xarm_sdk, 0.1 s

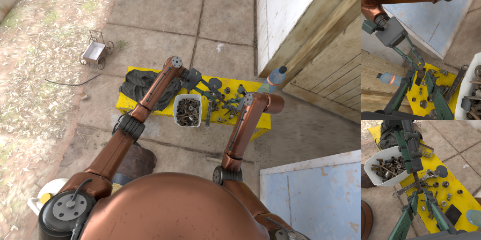R 687 -186 613, 37 37 -85, 91 -35 24, 20. L 713 -103 636, -22 -87 -43, -23 48 -85, 31. Camera 249 8 1421, 36 5 -93, 15 -99 0
right.set_servo_cartesian([686.9, -186.4, 612.9, 164.4, -27.7, 76.1])
right.set_gripper_position(122)
left.set_servo_cartesian([713.2, -103.2, 636.4, -117.0, -17.8, 174.5])
left.set_gripper_position(193)

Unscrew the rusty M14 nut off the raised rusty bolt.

right.set_servo_cartesian([686.8, -186.5, 613.3, 164.4, -27.8, 76.1])
right.set_gripper_position(2)
left.set_servo_cartesian([713.5, -103.3, 636.9, -117.3, 19.4, 155.9])
